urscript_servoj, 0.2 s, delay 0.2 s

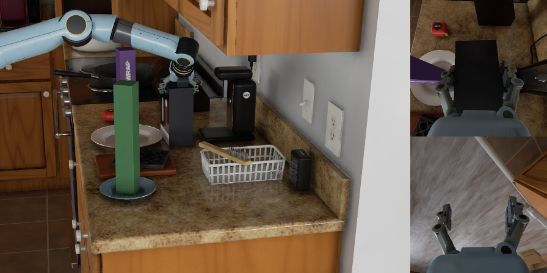R joints 28 0 85 0 -110 0, 515 -241 762, 0 0 -100, 0 100 0, 104. L joints -56 134 42 112 -84 -71, 391 792 1078, -49 51 -71, 72 69 0, 86. Torso joints 409. Camera 1584 -949 1676, -50 80 -34, 85 53 2
servoj([0.4891, 0.0005, 1.4801, 0.0003, -1.9160, -0.0001]) # right
rq_move(0) # right
servoj([-0.9699, 2.3351, 0.7244, 1.9630, -1.4690, -1.2459]) # left
rq_move(44) # left
set_torso([0.409])

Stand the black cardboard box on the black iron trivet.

servoj([-0.9567, 2.3620, 0.6767, 1.9752, -1.5115, -1.2849]) # left
rq_move(108) # left
